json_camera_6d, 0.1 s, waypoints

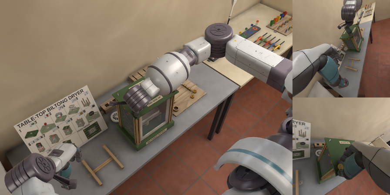R -46 62 1198, 1 66 76, 7 -75 65, 9, tips 16 37 153, 28 75 155, 9 56 87. L -251 249 849, 0 66 75, -8 75 -66, 77, tips 21 -9 154, 30 -106 155, 6 -107 154. Base. Camera 1241, 0 -66 -75
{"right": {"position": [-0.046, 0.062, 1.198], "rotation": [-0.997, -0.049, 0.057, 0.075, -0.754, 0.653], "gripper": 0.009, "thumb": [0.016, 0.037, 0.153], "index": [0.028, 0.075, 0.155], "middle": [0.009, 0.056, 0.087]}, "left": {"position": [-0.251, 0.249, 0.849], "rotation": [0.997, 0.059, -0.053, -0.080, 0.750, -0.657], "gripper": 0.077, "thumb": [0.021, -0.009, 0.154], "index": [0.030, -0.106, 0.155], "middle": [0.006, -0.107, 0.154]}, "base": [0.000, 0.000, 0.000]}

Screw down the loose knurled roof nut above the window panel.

{"right": {"position": [-0.047, 0.062, 1.197], "rotation": [-0.998, -0.045, 0.054, 0.070, -0.752, 0.656], "gripper": 0.001, "thumb": [0.021, 0.034, 0.153], "index": [0.024, 0.079, 0.155], "middle": [0.009, 0.056, 0.086]}, "left": {"position": [-0.251, 0.249, 0.850], "rotation": [0.998, 0.051, -0.047, -0.070, 0.747, -0.661], "gripper": 0.077, "thumb": [0.021, -0.009, 0.154], "index": [0.030, -0.107, 0.155], "middle": [0.006, -0.107, 0.154]}, "base": [0.000, 0.000, 0.000]}
